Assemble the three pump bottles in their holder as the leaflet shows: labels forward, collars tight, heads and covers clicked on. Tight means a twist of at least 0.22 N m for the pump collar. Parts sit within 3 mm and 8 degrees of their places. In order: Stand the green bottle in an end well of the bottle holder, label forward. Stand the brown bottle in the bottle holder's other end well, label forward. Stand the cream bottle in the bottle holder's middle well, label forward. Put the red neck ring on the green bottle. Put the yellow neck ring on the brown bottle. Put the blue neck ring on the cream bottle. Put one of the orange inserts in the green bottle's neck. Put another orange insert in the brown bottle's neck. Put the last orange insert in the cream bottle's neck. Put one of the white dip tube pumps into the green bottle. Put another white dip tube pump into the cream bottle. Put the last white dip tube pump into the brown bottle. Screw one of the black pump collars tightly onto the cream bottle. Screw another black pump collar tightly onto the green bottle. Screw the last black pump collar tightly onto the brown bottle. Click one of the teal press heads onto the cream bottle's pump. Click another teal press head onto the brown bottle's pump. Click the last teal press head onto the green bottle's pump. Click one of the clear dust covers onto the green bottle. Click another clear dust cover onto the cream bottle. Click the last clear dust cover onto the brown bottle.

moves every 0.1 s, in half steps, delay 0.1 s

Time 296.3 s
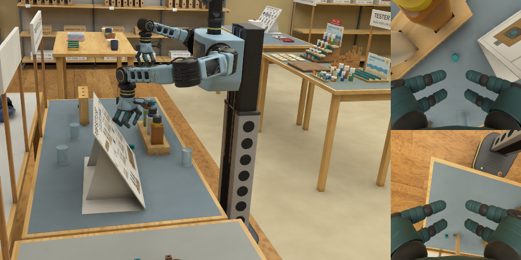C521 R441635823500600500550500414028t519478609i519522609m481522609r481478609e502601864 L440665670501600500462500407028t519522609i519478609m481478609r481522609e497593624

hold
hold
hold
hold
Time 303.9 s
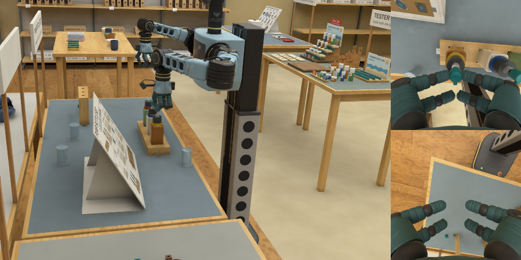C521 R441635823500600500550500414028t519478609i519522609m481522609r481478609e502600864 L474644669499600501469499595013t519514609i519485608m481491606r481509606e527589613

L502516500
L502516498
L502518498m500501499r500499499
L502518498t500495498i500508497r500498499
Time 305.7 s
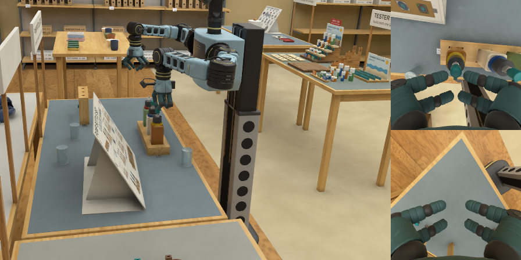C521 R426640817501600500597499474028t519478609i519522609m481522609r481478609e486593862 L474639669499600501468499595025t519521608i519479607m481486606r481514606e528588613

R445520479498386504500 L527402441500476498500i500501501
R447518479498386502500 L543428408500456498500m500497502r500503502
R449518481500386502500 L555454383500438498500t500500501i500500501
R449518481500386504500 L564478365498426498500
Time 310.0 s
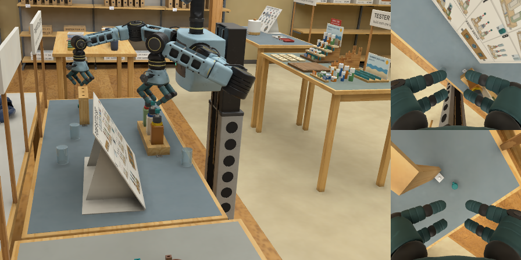C521 R361658798500600500411500546028t519478609i519522609m481522609r481478609e429589830 L471622622501600500413500549026t519521609i519479609m481479609r481521609e542596614

R508512496
R508528492
R504548490
R502556494
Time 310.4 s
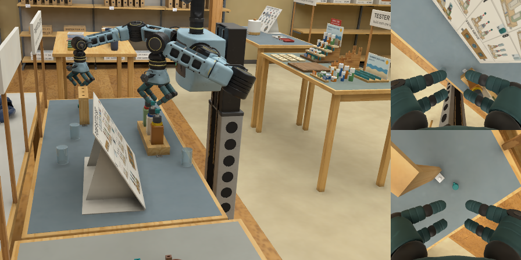C521 R362660797500600500411500546028t519478609i519522609m481522609r481478609e429590830 L472622622500600500413500549026t519521609i519479609m481479609r481521609e542596614

R504550498500498500500
R504534500
R504516502
R502506502
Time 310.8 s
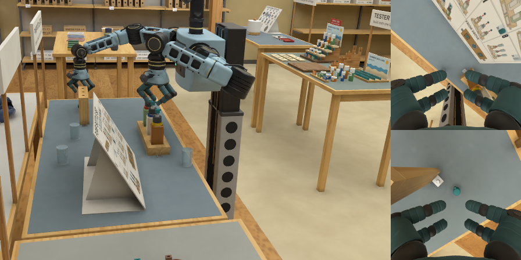C521 R362668796500600500411500545028t519478609i519522609m481522609r481478609e428593829 L472622622500600500413500549026t519521609i519479609m481479609r481521609e542596614

hold
hold
hold
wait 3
R502510502500502500500
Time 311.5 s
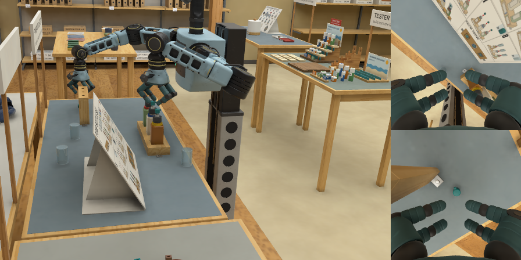C521 R362669797500600500411500545028t519478609i519522609m481522609r481478609e428593829 L472622622500600500413500549026t519521609i519479609m481479609r481521609e542596614

R502526502500506500500
R504548506500510500500
R504564506500514500500
R504570506
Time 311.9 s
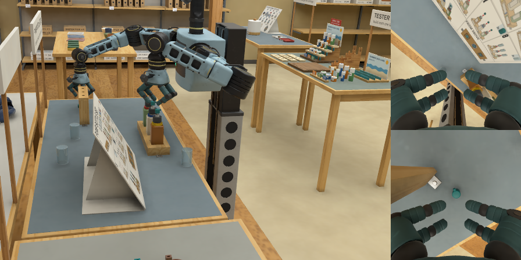C521 R362676797501600501413500550028t519478609i519522609m481522609r481478609e428596827 L472622622500600500413500549026t519521609i519479609m481479609r481521609e542596614

R502562504498506502500
R502546502
R502530500
hold
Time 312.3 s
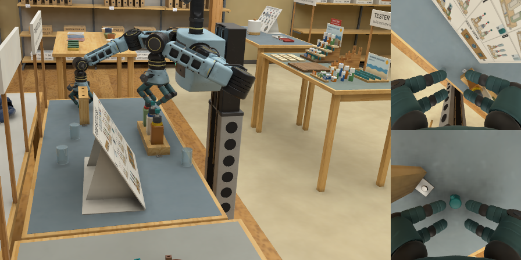C521 R362685798500600500415500552028t519478609i519522609m481522609r481478609e427600826 L472622622500600500413500549026t519521609i519479609m481479609r481521609e542596614

R502506502
hold
Rt500505500i500495500m500495500r500505500
hold
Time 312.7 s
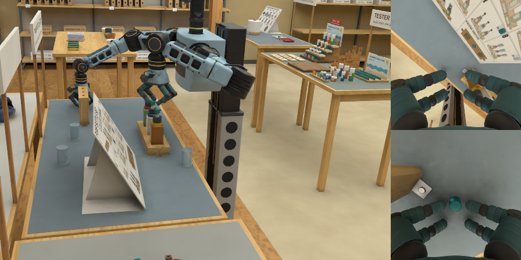C521 R362686798500600500415500552026t519479609i519521609m481521609r481478609e427600825 L472622622500600500413500549026t519521609i519479609m481479609r481521609e542596614

R502498500t500505500i500495500m500495500r500505500
Rt500505500i500495500m500495500r500505500
Rt500505500i500495500m500495500r500505500
Rt500501499i500498499m500498499r500502499
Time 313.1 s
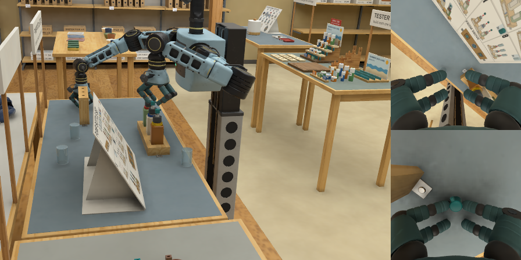C521 R362686798500600500415500552015t519485609i519516609m481515609r481485609e427600826 L472622622500600500413500549026t519521609i519479609m481479609r481521609e542596614

Rt500502498i500495497m500496497r500504497
Rt500504496i500492494m500494495r500506495
Ri500492494m500494495r500506495
Rt500506497i500491495m500494497r500506497
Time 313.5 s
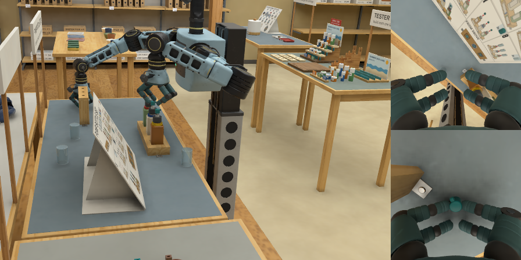C521 R362686798500600500415500552013t519485608i519515608m481510605r481490605e427600826 L472622622500600500413500549026t519521609i519479609m481479609r481521609e542596614

hold
Rm500498500
hold
hold
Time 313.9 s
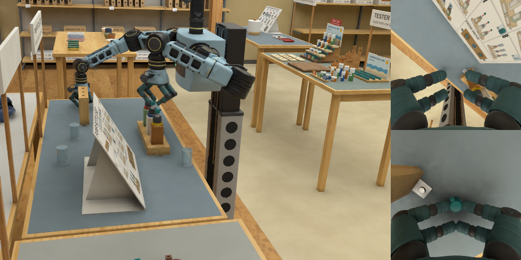C521 R362686798500600500415500552013t519486608i519515609m481507604r481493604e427600826 L472622622500600500413500549026t519521609i519479609m481479609r481521609e542596614

R502488500i500492496m500501501r500499501
R504474502500502500500t500504498i500493496
R515456511500510500500
R533440518500516500500
R563426513500516500500
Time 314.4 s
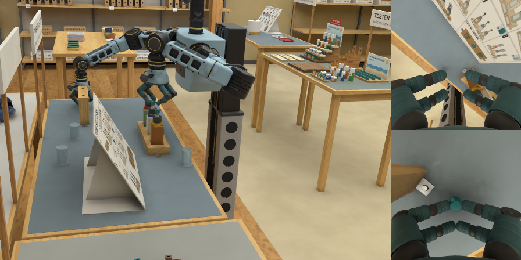C521 R363681798500600500416500555013t519486609i519515609m481508605r481492605e429597830 L472622622500600500413500549026t519521609i519479609m481479609r481521609e542596614

R590418499r500499501
R612416468500488498500e557462563 Le498500498
R621418440500468498500
R622422416500448496500m500501501
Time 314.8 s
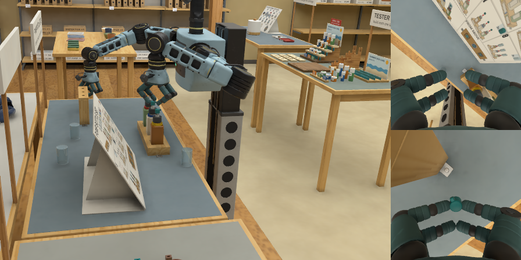C521 R379667797499600500417499555013t519486609i519515609m481508605r481491606e439591842 L472622622500600500413500549026t519521609i519479609m481479609r481521609e542596614

R619426402500434496500
R614430392500424496500
R610432385500418496500
R606436381500412496500e460470460
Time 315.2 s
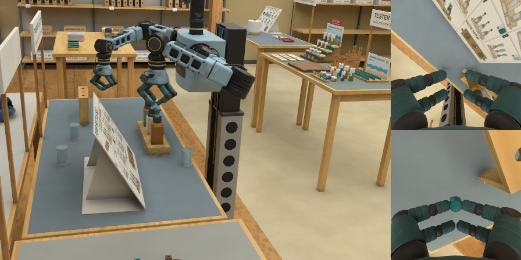C521 R398655779499600500402499520013t519486609i519515609m481509606r481491606e440588842 L472622622500600500413500549026t519521609i519479609m481479609r481521609e542596614

R604438379500408498500e451460443
R604440379500404498500
R608442379500402498500
R612446381500404496500
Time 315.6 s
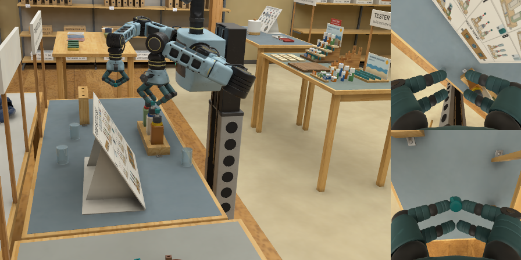C521 R416644758499600500406499466013t519486609i519515609m481509606r481491606e431581831 L472622622500600500413500549026t519521609i519479609m481479609r481521609e542596614

R616450384500406496500
R614452390498412496500
R609452395498416498500e466462376
R597456405498424498500e478464381
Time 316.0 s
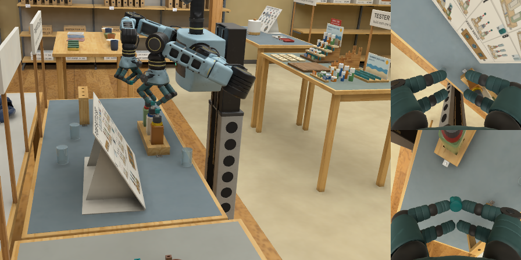C521 R435635738499600501438500422013t519486609i519515609m481509606r481491606e422574810 L472622622500600500413500549026t519521609i519479609m481479609r481521609e542596614

R584462414498432498500
R570472427498442496500
R557484441498450496500
R538508462498466498500
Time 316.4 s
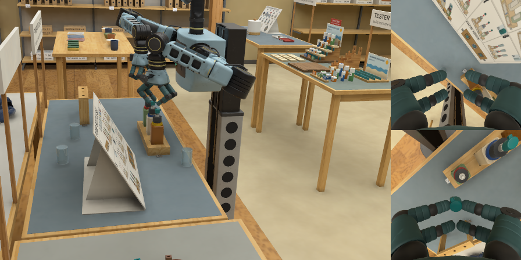C521 R448629724499600501472501404013t519486609i519515609m481509606r481491606e421570793 L472622622500600500413500549026t519521609i519479609m481479609r481521609e542595614

R521528479
R508534494
R504526500
R502516502
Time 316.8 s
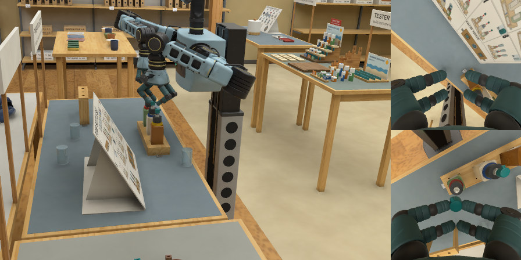C521 R452633719500600500483500401013t519486609i519515609m481509606r481491606e420573789 L472622622500600500413500549026t519521609i519479609m481479609r481521609e542596614

hold
hold
hold
hold
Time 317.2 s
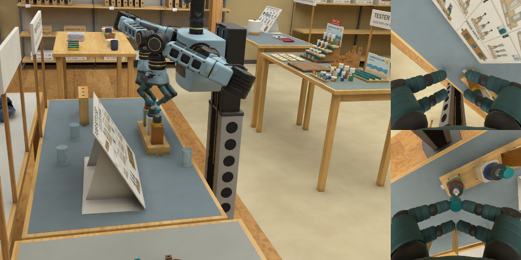C521 R452634720500600500483500401013t519486609i519515609m481509606r481491606e420573789 L472622622500600500413500549026t519521609i519479609m481479609r481521609e542596614

hold
R502498504
hold
R500498504
R500500504
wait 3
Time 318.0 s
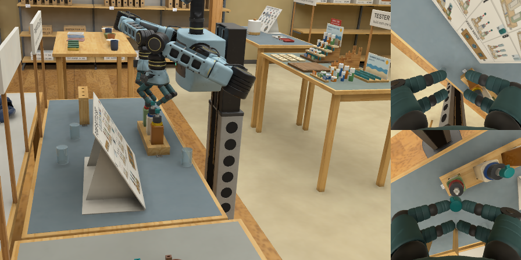C521 R452634720500600500483500401013t519486609i519515609m481509606r481491606e420573789 L472622622500600500413500549026t519521609i519479609m481479609r481521609e542596614

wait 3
R502510502
R502522502
R502538500
R500544500
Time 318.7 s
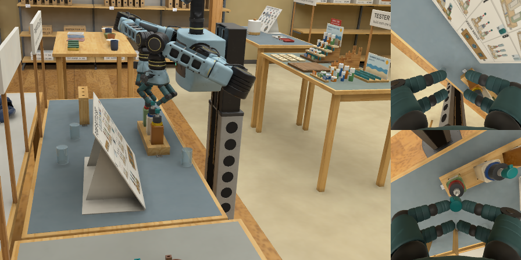C521 R452638720500600500483500401013t519486609i519515609m481509606r481491606e419575788 L472622622500600500413500549026t519521609i519479609m481479609r481521609e542596614

R500538500500498502500
R500528502e498506494
R502520502e500502494
R502516502
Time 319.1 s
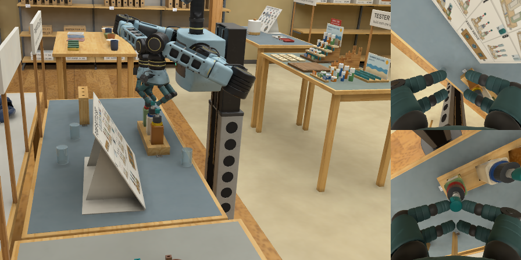C521 R452644719499600500484500401013t519486609i519515609m481509606r481491606e419577787 L472622622500600500413500549026t519521609i519479609m481479609r481521609e542595614

R502514504
R502514504
R502516504
R502518502t500504499i500492495m500499499r500501499
